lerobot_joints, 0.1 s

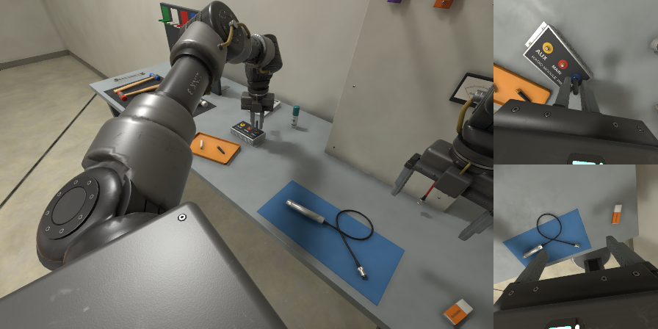R joints 129 -17 -127 76 -49 47 -172, 523 70 193, 0 0 -100, 0 -100 0, 110. L joints -67 138 18 54 -49 45 154, 567 630 63, 0 0 -100, 72 -69 0, 19. Torso joints 604. Camera 100 67 545, 44 59 -68, 80 -60 0
{"right_j1.pos": 128.7, "right_j2.pos": -16.5, "right_j3.pos": -127.1, "right_j4.pos": 76.1, "right_j5.pos": -48.8, "right_j6.pos": 46.8, "right_j7.pos": -172.2, "right_grip.pos": 100, "left_j1.pos": -67.0, "left_j2.pos": 137.7, "left_j3.pos": 17.9, "left_j4.pos": 53.9, "left_j5.pos": -48.6, "left_j6.pos": 44.6, "left_j7.pos": 153.8, "left_grip.pos": 18, "t1.pos": 604.0}

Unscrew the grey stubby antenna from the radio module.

{"right_j1.pos": 128.7, "right_j2.pos": -16.6, "right_j3.pos": -127.1, "right_j4.pos": 76.1, "right_j5.pos": -48.8, "right_j6.pos": 46.8, "right_j7.pos": -172.2, "right_grip.pos": 100, "left_j1.pos": -66.7, "left_j2.pos": 137.9, "left_j3.pos": 16.9, "left_j4.pos": 54.4, "left_j5.pos": -47.5, "left_j6.pos": 44.8, "left_j7.pos": 150.8, "left_grip.pos": 18, "t1.pos": 604.0}
